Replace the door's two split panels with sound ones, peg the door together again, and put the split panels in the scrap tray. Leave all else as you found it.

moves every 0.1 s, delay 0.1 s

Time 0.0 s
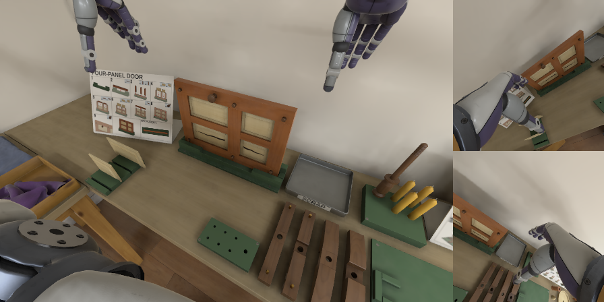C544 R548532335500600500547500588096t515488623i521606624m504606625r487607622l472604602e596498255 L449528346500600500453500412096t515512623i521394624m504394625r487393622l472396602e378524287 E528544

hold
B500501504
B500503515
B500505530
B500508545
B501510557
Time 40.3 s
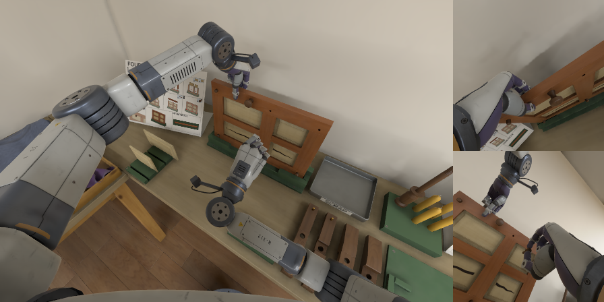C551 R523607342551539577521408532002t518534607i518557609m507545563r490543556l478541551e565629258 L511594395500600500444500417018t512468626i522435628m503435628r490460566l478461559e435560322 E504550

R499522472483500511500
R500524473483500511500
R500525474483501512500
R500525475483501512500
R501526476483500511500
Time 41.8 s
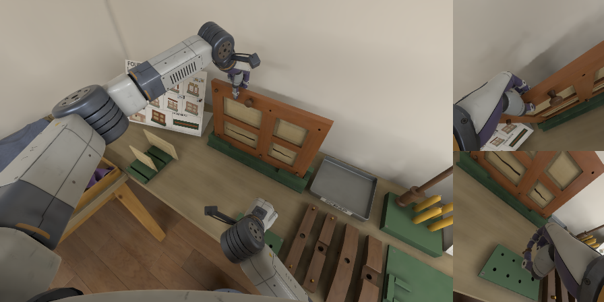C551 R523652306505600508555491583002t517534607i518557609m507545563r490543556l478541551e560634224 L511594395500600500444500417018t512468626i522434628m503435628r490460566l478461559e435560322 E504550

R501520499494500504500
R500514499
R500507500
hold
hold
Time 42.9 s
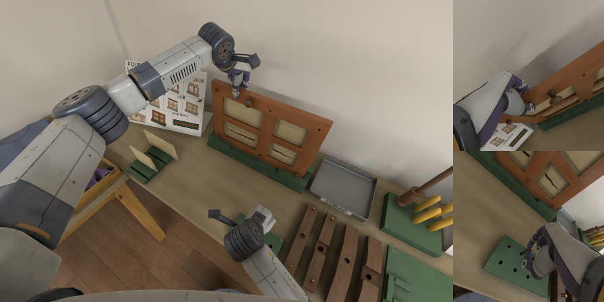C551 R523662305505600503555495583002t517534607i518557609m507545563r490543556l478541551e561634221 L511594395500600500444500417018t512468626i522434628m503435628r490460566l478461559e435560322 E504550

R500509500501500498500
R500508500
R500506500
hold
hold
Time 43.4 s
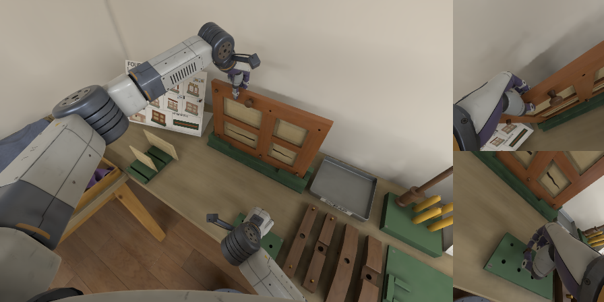C551 R523666305508600505555492583002t517534607i518557609m507545563r490543556l478541551e561634221 L511594395500600500444500417018t512468626i522434628m503435628r490460566l478461559e435560322 E504550

hold
R500503500t501515491i503486491
R500505500t500505497i501495497
Rt500499500i500501500
Rt500496500i499503500
R500496501t500494500i499505500
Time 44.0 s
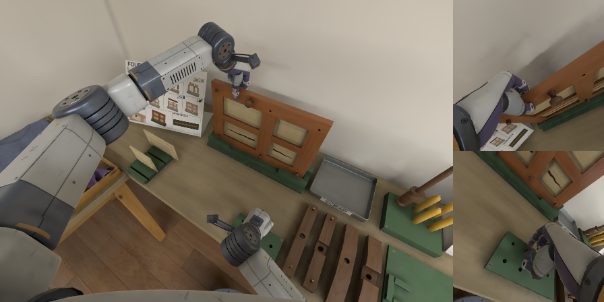C551 R523667305508600505555492583002t517534606i518557609m507545563r490543556l478541551e561634220 L511594395500600500444500417018t512468626i522434628m503435628r490460566l478461559e435560322 E504550

R500489501t500492500i499509499m500499505r500498504l500499502
R499477502501499497500t500497500i499507499m500499506l500498505e499501508
R497468503503497494500i500503499m500500506r500498507l500499504
R491461510505494490500m500500506r500500504
R485459516506492487500t500501500m500500505r500500504l501500502
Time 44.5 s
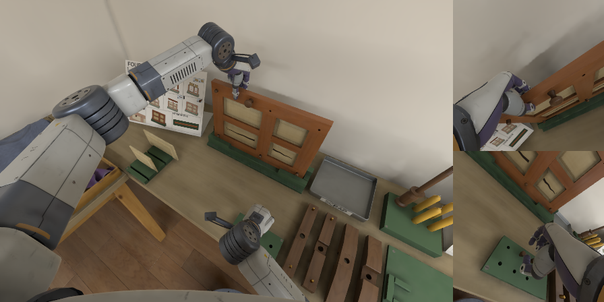C551 R523659306511599507553488584013t517527606i517566608m507544569r490541560l478540555e561634223 L511594395500600500444500417018t512468626i522434628m503435628r490460566l478461559e435560322 E504550

R481460522507491484500r500500502
R479463526508491484500m500500502r500500502l500500502
R478467528508491484500r500500502l500500502e485497540
R477468529508491484500e487495543
R476469530508490484500r500499501e495490553
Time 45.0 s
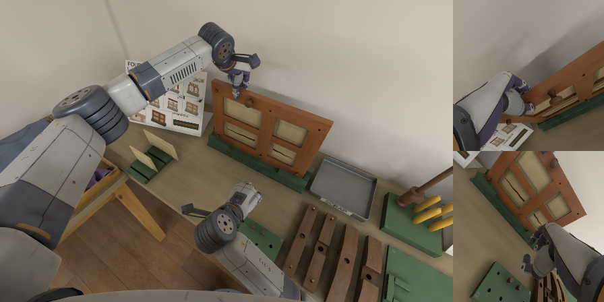C551 R515639317534591522534466588012t517528606i518566608m507544574r490541565l478540558e553634239 L511594395500600500444500417018t512468626i522434628m503435628r490460566l478461559e435560322 E504550

R476471531507490485500e502483563
R477472533507491485500l500499501e504477567
R478473535508491485500e502473562
R478475535508491485500e501468559
R479476536507490485500e502462557
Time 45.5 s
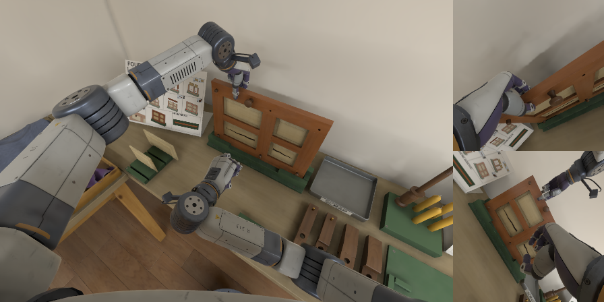C551 R503623334552575541508448585012t517528606i518566608m507544574r490540566l478539560e552625269 L511594395500600500444500417018t512468626i522434628m503435628r490460566l478461559e435560322 E504550

R481477538507490485500l501500500e500462549
R483479539507491485500e497469535
R484481540508491485500
R484482541508490485500
R485484542508490485500
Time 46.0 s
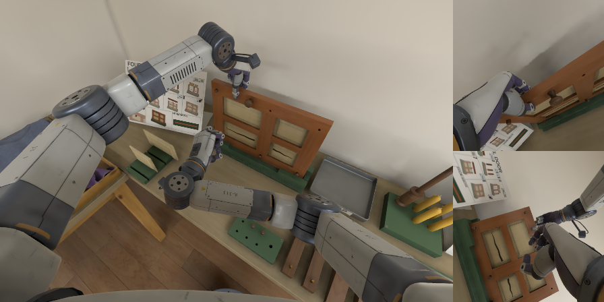C551 R494611354562552558479439576012t517528606i518566608m507544574r490540566l479539560e551608291 L511594395500600500444500417018t512468626i522434628m503435628r490460566l478461559e435560322 E504550

R486486543507490485500
R488487545507490484500e498477517
R490487546508490484500e499476517
R492489546508490485500e500478515
R495490546507490485500e500480513
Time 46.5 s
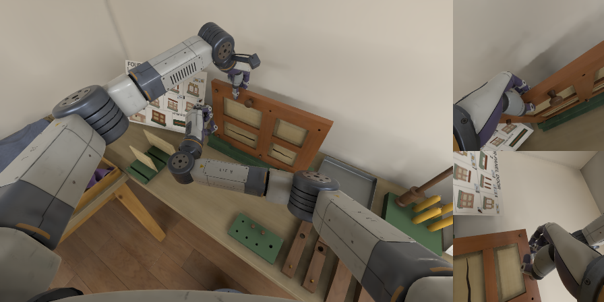C551 R488602377563525574450440563012t517528606i518566608m507544574r490540566l479539560e549597300 L511594395500600500444500417018t512468626i522434628m503434628r490460566l478461559e435560322 E504550

R500492546507490485500e502485509
R505494544507490486500
R510498537505492489500
R513499529503494493500
R512501522
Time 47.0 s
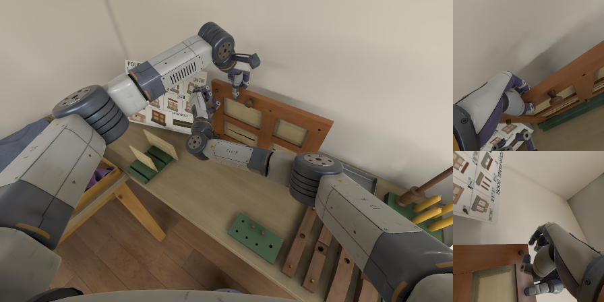C551 R488597400554500584428448547012t517528606i518566608m507544574r490540566l479539560e549588305 L511594395500600500444500417018t512468626i522434628m503435628r490460566l478461559e435560322 E504550

R511501518501498499500
R508501513
R506501508
Rt501500501 Lt501491496
Lt501494496
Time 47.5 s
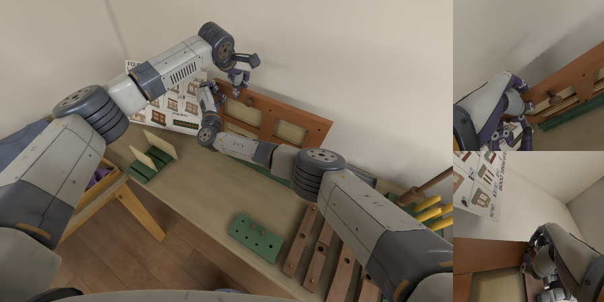C551 R492597407551497586425450543011t516529605i518566608m507544574r490540566l479539560e550586306 L511594395500600500444501417018t512465626i522432628m502432629r490460566l478461559e435560322 E504550

Rt502499502 Lt501496497
Lt502491496
Lt504484495
Rt501504501i500495500 Lt505478494
hold
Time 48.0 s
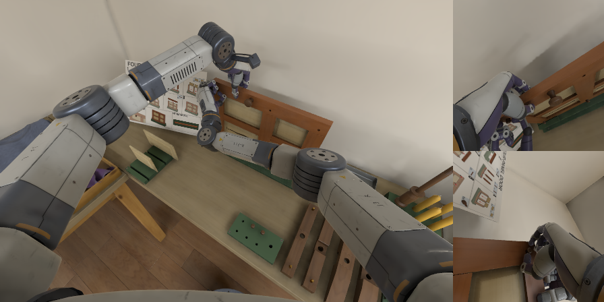C551 R492597407551497586425450543011t516529605i518566608m507544574r490540566l479539560e550586306 L511594395500600501444501417019t512467624i522433628m502433629r490460566l478461559e435560322 E504550

Ri500495500
Ri501495500 Lt504481494
Rt501498501i501495500 Li499513497m501515495
R502500503t501497501i501495500
Ri501495500
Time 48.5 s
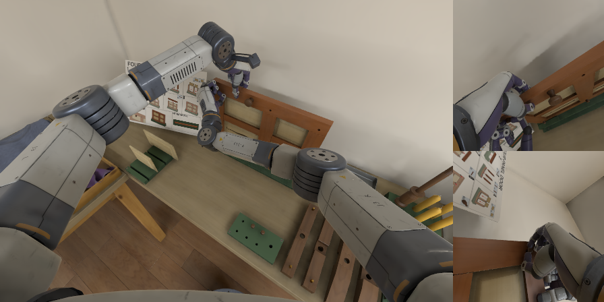C551 R492597407551497586425450543004t517532605i519558608m507544574r490540566l479539560e550586306 L511594395500600501444501417018t512465625i522432628m502432629r490460566l478461559e435560322 E504550

Ri500495500
Rt502507499i501495497m500500499r500500499l500500499
Rt502515494i502489492m500500497r500500497l500500497
Rt503520491i504484488
Ri504483487m500500497r500500497l501500497
R501500501m500500497r500500497l501501497
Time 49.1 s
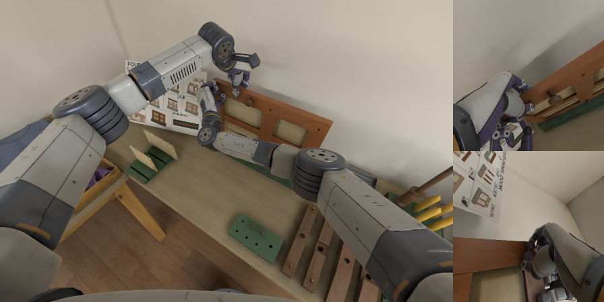C551 R492597408551497586425450543002t517533606i519556608m507544572r490540564l479539557e550586306 L511594395500600501444501417018t512465625i522432628m502432629r490460566l478461559e435560322 E504550

R499500497500500499500m500500497r500500497
R497500494501499499500m500500497r500500497l500500498
R496500493501498499500i504481486m500500497r500500497l500500498
R496499494502497500500
R496500495501497500500m500500497r500501498l500501498
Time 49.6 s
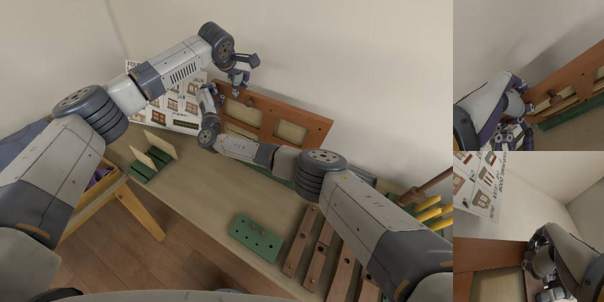C551 R492597406550496586424450542002t517534606i518557609m507544567r490540559l479539554e551587306 L511594395500600500444500417018t513467625i522434628m502434629r490460566l478461559e435560322 E504550

R495500495501498500500
R495500495
R495500495t502517489m500501498r499501499l500501499
R495500495
R495500494 Li500508498m501509497
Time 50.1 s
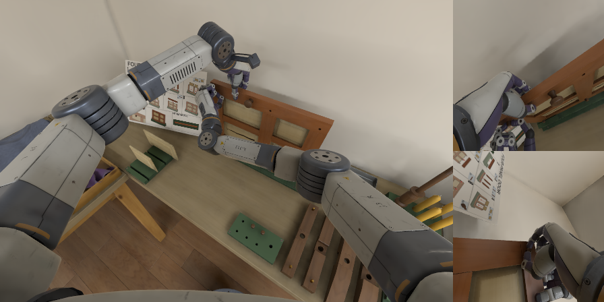C551 R491597404548495587423450540002t518533607i519556609m507544564r490541557l479541552e552587306 L511594394500600500444500417019t513470626i521436628m502437628r490460566l478461559e435560322 E504550

R494500494r500502499
R494500494 Lt503475492i499507498m501508497
R494500494
R494500493
R493500493
